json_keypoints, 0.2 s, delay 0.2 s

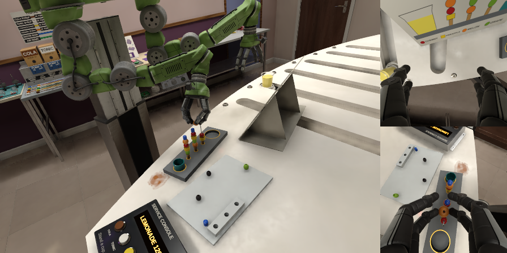R 418 -31 164, 11 -53 -84, -98 -20 0, 16, tips 18 -16 147, 18 16 147, -18 18 147, -18 -18 146. L 447 442 241, 0 0 -100, -28 -96 0, 126, tips 18 74 147, 18 -74 147, -18 -74 147, -18 74 147. Base. Camera 881 -604 595, -55 65 -52, 80 58 -14
{"right": {"points": [404.3, 32.8, 264.7, 435.4, -27.6, 164.2, 400.1, -34.8, 164.0], "thumb": [18.4, -16.1, 146.6], "index": [18.4, 15.9, 146.6], "middle": [-18.4, 17.7, 147.0], "ring": [-18.4, -17.8, 146.5]}, "left": {"points": [447.4, 442.0, 361.4, 427.1, 372.0, 241.4, 467.9, 512.3, 241.5], "thumb": [18.4, 74.0, 146.6], "index": [18.4, -74.1, 146.5], "middle": [-18.4, -74.1, 146.5], "ring": [-18.4, 74.1, 146.5]}, "base": [0.0, 0.0, 0.000]}

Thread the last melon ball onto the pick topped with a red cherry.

{"right": {"points": [401.8, 53.6, 262.6, 432.2, -7.2, 162.1, 396.7, -14.1, 162.1], "thumb": [18.4, -16.2, 146.6], "index": [18.4, 16.1, 147.2], "middle": [-18.4, 9.7, 144.0], "ring": [-18.4, -9.8, 144.5]}, "left": {"points": [447.1, 442.2, 361.4, 426.8, 372.3, 241.3, 467.6, 512.6, 241.6]}, "base": [0.0, -0.1, 0.000]}
